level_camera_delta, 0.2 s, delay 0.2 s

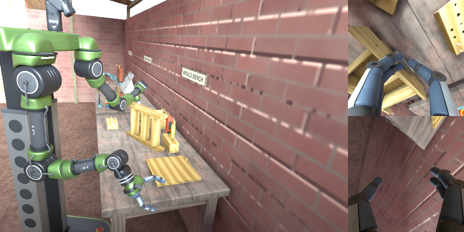R -22 630 802, 83 50 25, 21 -70 68, 104, tips 0 -61 145, 12 60 147, -12 60 147. L -295 586 1849, 1 100 -1, -92 1 40, 9, tips 0 14 145, 12 -13 147, -12 -12 146. Base. Camera 745, 3 31 95, 100 -8 0

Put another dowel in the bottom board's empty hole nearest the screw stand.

R500500500500500500501t500501501i500500500m500500500 L392535535500485500501t500500501i500499500m500500500 B500500500
